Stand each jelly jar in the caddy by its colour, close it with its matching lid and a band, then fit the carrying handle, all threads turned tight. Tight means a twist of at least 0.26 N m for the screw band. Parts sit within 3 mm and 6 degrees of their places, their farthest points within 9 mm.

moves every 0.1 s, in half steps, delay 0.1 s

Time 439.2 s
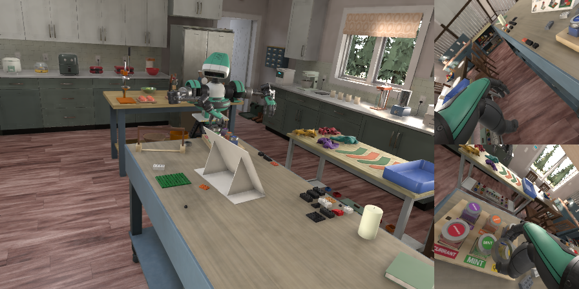C520 R511658761500600501597500522051t515514624i524580626m506580626r490543556l478542551e433622811 L610646838500600500459500591060t515491624i524416625m506415625r490460566l478461559e628626936

R532502521500460500500
R532502521500460500500
R530502521500460502500
R532502521500460502500
R532502521500460500500
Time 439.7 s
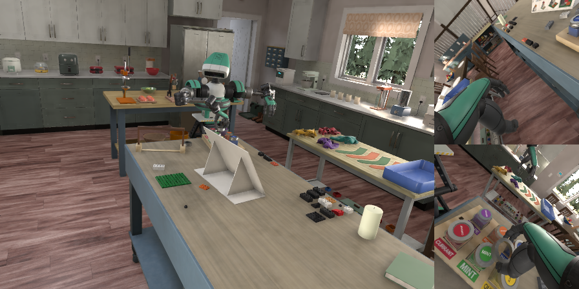C520 R519658765500600501585500552051t515514624i524580626m506580626r490543556l478542551e444623809 L610646838500600500459500591060t515491624i524416625m506415625r490460566l478461559e628626936

R532502521500460500500
R530502521500460500500
R532504521500460500500t501522496i498489498m500489497
R532506521500460500500e564490505
R532508521500460500500e568488506
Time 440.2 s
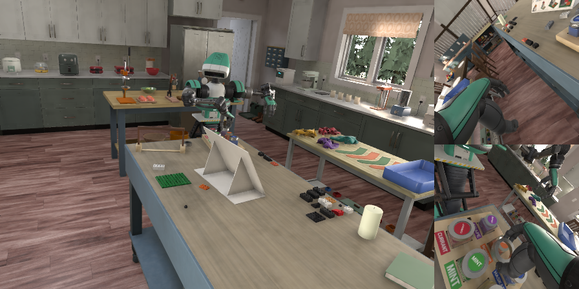C520 R528659771500600501559500581051t515514624i523580625m506580625r490543556l478542551e462622808 L610646838500600500459500591060t515491624i524416625m506415625r490460566l478461559e628626936

R530508519500462500500t501524495i499488498m501488497
R526516518500470500500t501525495
R523520516500480500500
R514516510t501526495i498487499m500487497
hold
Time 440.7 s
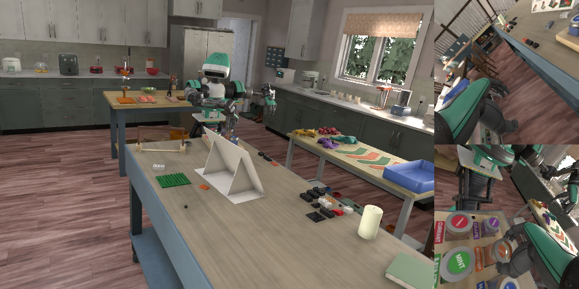C520 R534663775500600501536500593051t515514624i524580625m507580625r490543556l478542551e473622810 L610646838500600500459500591060t515491624i524416625m506415625r490460566l478461559e628626936

R498500500498500500500
hold
hold
Rt501524495i499488498m500488497
R500502502
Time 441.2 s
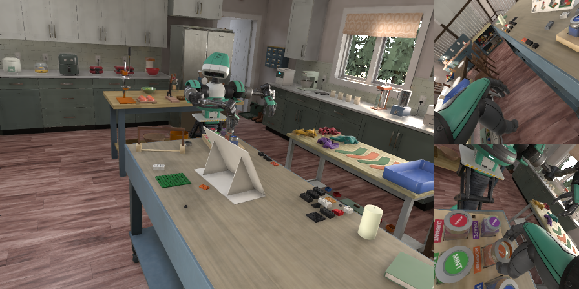C520 R535664776499600500535500594051t515514624i524580626m506580625r490543556l478542551e473622810 L610646838500600500459500591060t515491624i524416625m506415625r490460566l478461559e628626936

R501506504
R501508504
R500510502
R500510502
R500510500t502524496
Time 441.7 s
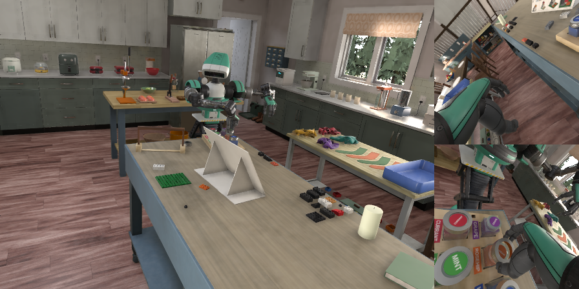C520 R535665776499600500535500594051t515514624i524580625m506580625r490543556l478542551e473623810 L610646838500600500459500591060t515491624i524416625m506415625r490460566l478461559e628626936

R500508500
R500508500
R500508500i498489499m500489498
R498510500
R500510500
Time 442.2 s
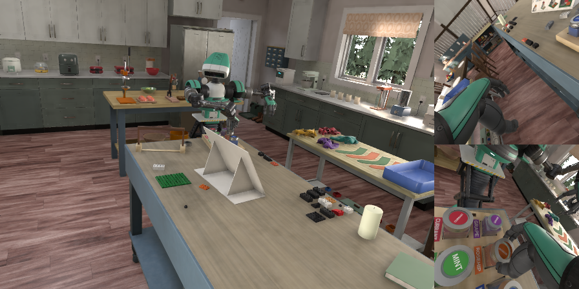C520 R535668776499600500535500594051t515514624i524580625m506580625r490543556l478542551e473624810 L610646838500600500459500591060t515491624i524416625m506415625r490460566l478461559e628626936

R500510500
hold
R500500500
Ri499487498m500487497
R500500500
